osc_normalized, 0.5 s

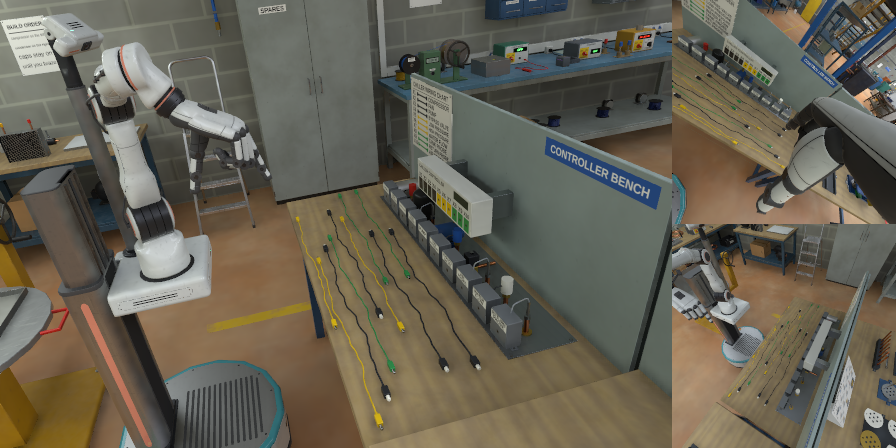R 340 -370 545, 0 0 -100, 100 0 0, 97, tips 21 -16 175, 22 143 178, 9 62 105, -14 57 94, -30 55 85. Base. Camera 394 -1348 912, 15 87 -47, 97 -22 -11

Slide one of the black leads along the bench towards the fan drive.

[0.032, 0.004, -0.003, -0.001, 0.005, 0.000, -0.43, 0.000, 0.000, 0.000, 0.000, 0.000, 0.000, 0.000, 0.000, 0.000, 0.000, 0.000, 0.000, 0.000, 0.000, 0.000, 0.603, 0.104, 0.000]
